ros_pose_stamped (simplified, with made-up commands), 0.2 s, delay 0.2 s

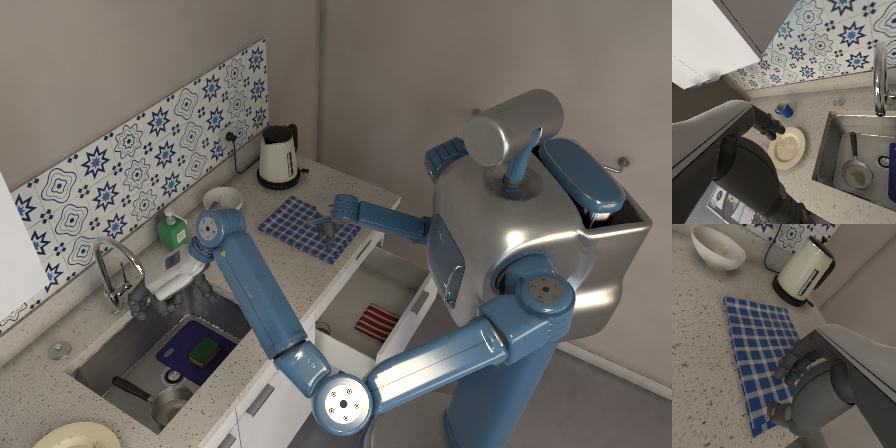R 340 -528 1005, 0 0 -100, 1 -100 0, 38, tips 21 37 176, 33 96 178, 9 96 178, -14 57 94, -30 56 85. L 833 -45 1355, 0 0 -100, -100 0 0, 136, tips 21 16 175, 34 -148 177, 9 -149 178, -14 -57 94, -30 -56 85. Camera 726 867 2432, -21 -70 -68, -97 25 5
right_pose: {position: {x: 0.3402, y: -0.5278, z: 1.0055}, orientation: {x: 1.000, y: 0.003, z: -0.001, w: 0.001}}
right_gripper: {position: 0.0382}
right_thumb: {thumb_x: 0.0211, thumb_y: 0.0368, thumb_z: 0.1763}
right_index: {index_x: 0.0334, index_y: 0.0963, index_z: 0.1777}
right_middle: {middle_x: 0.0088, middle_y: 0.0963, middle_z: 0.1777}
right_ring: {ring_x: -0.0139, ring_y: 0.0570, ring_z: 0.0936}
right_little: {little_x: -0.0304, little_y: 0.0555, little_z: 0.0845}
left_pose: {position: {x: 0.8327, y: -0.0451, z: 1.3546}, orientation: {x: 0.707, y: -0.707, z: -0.002, w: 0.000}}
left_gripper: {position: 0.1363}
left_thumb: {thumb_x: 0.0215, thumb_y: 0.0158, thumb_z: 0.1752}
left_index: {index_x: 0.0338, index_y: -0.1482, index_z: 0.1771}
left_middle: {middle_x: 0.0086, middle_y: -0.1491, middle_z: 0.1779}
left_ring: {ring_x: -0.0138, ring_y: -0.0569, ring_z: 0.0939}
left_little: {little_x: -0.0300, little_y: -0.0556, little_z: 0.0847}

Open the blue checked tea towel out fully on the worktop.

right_pose: {position: {x: 0.3363, y: -0.5195, z: 0.9617}, orientation: {x: 1.000, y: 0.003, z: 0.002, w: -0.001}}
right_gripper: {position: 0.0387}
right_thumb: {thumb_x: 0.0210, thumb_y: 0.0357, thumb_z: 0.1763}
right_index: {index_x: 0.0334, index_y: 0.0966, index_z: 0.1777}
right_middle: {middle_x: 0.0087, middle_y: 0.0967, middle_z: 0.1776}
right_ring: {ring_x: -0.0140, ring_y: 0.0571, ring_z: 0.0940}
right_little: {little_x: -0.0300, little_y: 0.0556, little_z: 0.0850}
left_pose: {position: {x: 0.8325, y: -0.0450, z: 1.3547}, orientation: {x: 0.707, y: -0.707, z: -0.001, w: 0.000}}
left_thumb: {thumb_x: 0.0215, thumb_y: 0.0155, thumb_z: 0.1753}
left_index: {index_x: 0.0334, index_y: -0.1484, index_z: 0.1770}
left_middle: {middle_x: 0.0082, middle_y: -0.1491, middle_z: 0.1779}
left_ring: {ring_x: -0.0138, ring_y: -0.0571, ring_z: 0.0938}
left_little: {little_x: -0.0297, little_y: -0.0556, little_z: 0.0847}
